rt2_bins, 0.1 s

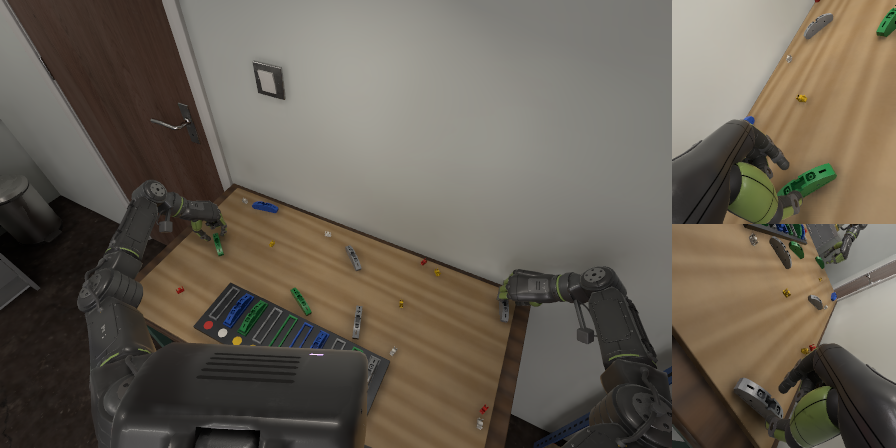R 601 -331 62, 33 7 -94, -10 99 4, 15, tips 15 26 125, 15 69 126, 7 43 74, -10 41 66, -22 39 60. L 542 503 63, 2 -3 -100, -68 73 -4, 15, tips 15 -25 124, 15 -68 126, 7 -43 74, -10 -40 66, -21 -39 59. Base. Camera 8 -79 883, 63 23 -74, 34 -94 -1

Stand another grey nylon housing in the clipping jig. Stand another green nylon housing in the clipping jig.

0 129 129 124 128 128 128 215 128 128 128 128 128 128 128 128 128 128 128 128 128 128 128 128 127 124 128 128 128 216 128 128 128 128 128 128 128 128 128 128 128 128 128 128 128 128 128 128
